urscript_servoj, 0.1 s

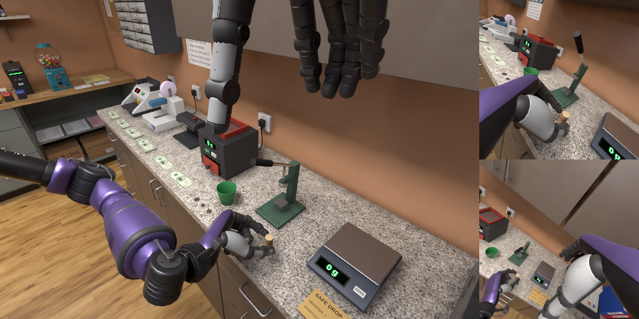R joints -22 133 55 112 -76 71 -123, 659 -325 578, 0 0 -100, 100 0 0, 168, tips 26 -19 216, 37 182 218, 7 183 219, -22 184 213, -49 181 180. L joints 53 -8 -87 83 -13 -101 161, 772 -211 59, 73 -42 -54, -50 -87 0, 18, tips 26 -52 218, 26 -116 220, 11 -76 130, -17 -71 116, -37 -68 105. Torso joints 563. Camera 407 -549 697, 52 65 -56, 76 -64 -3
servoj([-0.3797, 2.3225, 0.9557, 1.9572, -1.3246, 1.2464, -2.1521]) # right
rq_move(0) # right
set_thumb([0.026, -0.019, 0.216]) # right
set_index([0.037, 0.182, 0.218]) # right
set_middle([0.007, 0.183, 0.219]) # right
set_ring([-0.022, 0.184, 0.213]) # right
set_little([-0.049, 0.181, 0.180]) # right
servoj([0.9324, -0.1333, -1.5175, 1.4554, -0.2291, -1.7631, 2.8073]) # left
rq_move(228) # left
set_thumb([0.026, -0.052, 0.218]) # left
set_index([0.026, -0.116, 0.220]) # left
set_middle([0.011, -0.076, 0.130]) # left
set_ring([-0.017, -0.071, 0.116]) # left
set_little([-0.037, -0.068, 0.105]) # left
set_torso([0.563])

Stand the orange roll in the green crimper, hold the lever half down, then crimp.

servoj([-0.3805, 2.3216, 0.9553, 1.9580, -1.3251, 1.2454, -2.1519]) # right
servoj([0.9219, -0.1346, -1.5100, 1.4476, -0.2480, -1.7507, 2.8082]) # left
rq_move(238) # left
set_thumb([0.026, -0.056, 0.218]) # left
set_index([0.027, -0.109, 0.220]) # left
set_torso([0.564])
